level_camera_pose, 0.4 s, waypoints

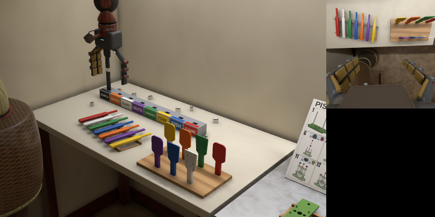R -187 555 1463, 0 100 0, 74 0 -68, 132. Base. Camera 889, 0 42 91, 100 0 0
R453639616500600500574500432132 B500500500

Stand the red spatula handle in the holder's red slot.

B559505501
